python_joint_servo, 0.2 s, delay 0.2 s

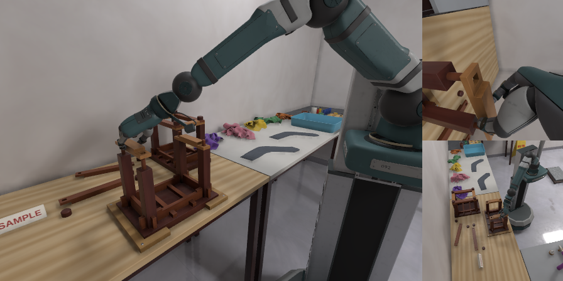R joints 61 43 84 -1 -54, 394 -653 1061, -22 -62 -76, 93 -36 2, 16, tips 14 26 124, 16 68 125, 6 45 62. Torso joints 701. Base. Camera 764 -185 1267, -82 -46 -33, -49 87 0
arm.servo_j([1.072, 0.745, 1.467, -0.011, -0.946])
arm.gripper.move(0.016)
arm.move_thumb(0.014, 0.026, 0.124)
arm.move_index(0.016, 0.068, 0.125)
arm.move_middle(0.006, 0.045, 0.062)
torso.move(0.701)
base.move(0.000, 0.000, 0.000)

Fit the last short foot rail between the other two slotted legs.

arm.servo_j([1.072, 0.765, 1.472, -0.040, -0.923])
arm.gripper.move(0.001)
arm.move_thumb(0.015, 0.039, 0.121)
arm.move_index(0.016, 0.055, 0.121)
